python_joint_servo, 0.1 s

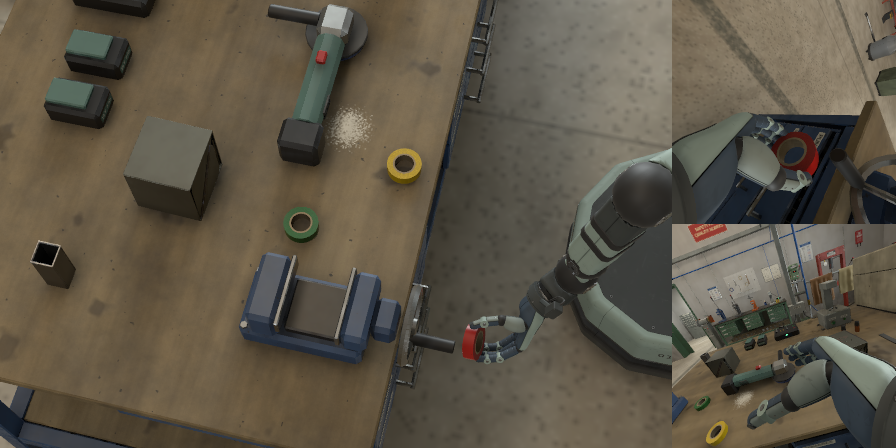R joints 145 42 62 135 42 33 52, 492 -46 273, 43 82 -38, 89 -46 1, 81, tips 13 -10 103, 18 89 104, 3 90 105, -11 90 102. L joints 138 42 -28 121 1 51 132, 418 546 -10, 93 36 -11, 28 -45 85, 55, tips 13 -6 105, 18 -74 105, 3 -73 105, -10 -68 102. Torso joints 656. Camera 409 1191 1791, 15 -40 -90, -97 -24 -5
right.servo_j([2.533, 0.731, 1.077, 2.354, 0.735, 0.572, 0.913])
right.gripper.move(0.081)
right.move_thumb(0.013, -0.010, 0.103)
right.move_index(0.018, 0.089, 0.104)
right.move_middle(0.003, 0.090, 0.105)
right.move_ring(-0.011, 0.090, 0.102)
left.servo_j([2.410, 0.733, -0.492, 2.120, 0.016, 0.883, 2.302])
left.gripper.move(0.055)
left.move_thumb(0.013, -0.006, 0.105)
left.move_index(0.018, -0.074, 0.105)
left.move_middle(0.003, -0.073, 0.105)
left.move_ring(-0.010, -0.068, 0.102)
torso.move(0.656)

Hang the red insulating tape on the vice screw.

left.servo_j([2.424, 0.784, -0.553, 2.094, -0.141, 0.981, 2.268])
left.gripper.move(0.040)
left.move_thumb(0.014, -0.024, 0.103)
left.move_index(0.018, -0.063, 0.105)
left.move_middle(0.003, -0.066, 0.105)
